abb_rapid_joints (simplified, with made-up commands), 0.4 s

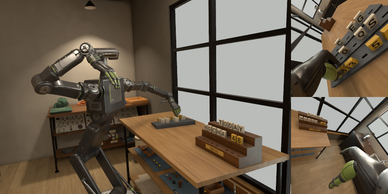R joints 44 109 1 118 111 -88 27, 303 -386 466, 0 0 -100, 100 0 0, 96, tips 15 -12 123, 21 106 124, 4 106 125, -13 107 122, -28 104 102. L joints 45 81 -77 45 158 -64 -123, 370 648 57, 23 9 -97, -59 80 -6, 2, tips 15 -33 125, 16 -58 126, 6 -43 74, -10 -40 66, -22 -39 60. Torso joints 453. Base. Camera 920 -1311 566, -40 90 -15, 92 40 -6
T_ROB_R: MoveAbsJ [44.0,109.0,1.4,118.3,110.7,-88.5,27.1], v10, fine, tool0;
T_ROB_R: g_MoveTo 96.0;
T_ROB_R: Set_thumb [15.0,-12.1,123.1];
T_ROB_R: Set_index [21.1,105.7,124.2];
T_ROB_R: Set_middle [3.9,106.3,125.3];
T_ROB_R: Set_ring [-12.5,106.7,121.6];
T_ROB_R: Set_little [-28.2,104.4,102.2];
T_ROB_L: MoveAbsJ [45.1,81.4,-77.4,44.5,157.6,-63.9,-122.6], v10, fine, tool0;
T_ROB_L: g_MoveTo 2.3;
T_ROB_L: Set_thumb [14.8,-33.1,124.6];
T_ROB_L: Set_index [15.7,-57.6,126.0];
T_ROB_L: Set_middle [6.2,-43.2,74.3];
T_ROB_L: Set_ring [-9.8,-40.4,65.8];
T_ROB_L: Set_little [-21.6,-39.2,59.7];
Set_torso [453.3];
Set_base [0.0,0.0,0.0];

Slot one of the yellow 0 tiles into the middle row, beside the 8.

T_ROB_R: MoveAbsJ [44.0,108.9,1.3,118.3,110.7,-88.5,27.1], v10, fine, tool0;
T_ROB_L: MoveAbsJ [45.4,81.9,-77.2,45.2,157.1,-63.9,-122.0], v20, fine, tool0;
T_ROB_L: g_MoveTo 0.0;
T_ROB_L: Set_thumb [15.9,-47.2,119.8];
T_ROB_L: Set_index [18.1,-43.0,120.3];
T_ROB_L: Set_middle [6.1,-43.2,71.3];
T_ROB_L: Set_ring [-9.8,-40.4,62.8];
T_ROB_L: Set_little [-20.6,-39.2,56.7];
Set_base [0.0,-0.1,0.0];
